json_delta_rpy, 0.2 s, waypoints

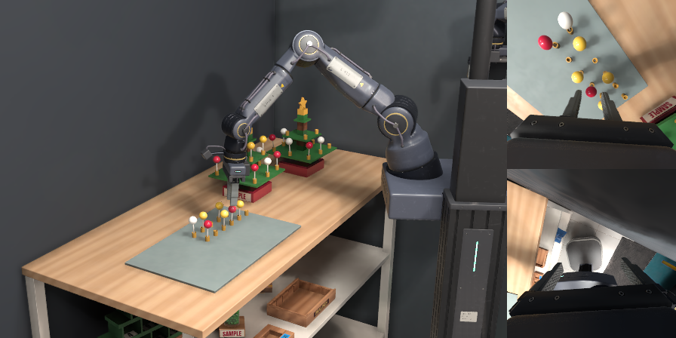R 358 -118 360, 0 0 -100, 0 -100 0, 110. L -49 685 94, -2 6 -100, 96 29 0, 37. Base. Camera -2098 464 962, 93 7 -35, 8 -100 0

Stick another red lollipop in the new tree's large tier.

{"right": {"position": {"x": -0.2, "y": 0.2, "z": 0.2}, "rotation": {"roll": 0.1, "pitch": 0.0, "yaw": 0.0}}, "left": {"position": {"x": 0.0, "y": 0.0, "z": -6.0}, "rotation": {"roll": -0.2, "pitch": 0.0, "yaw": -0.2}}}
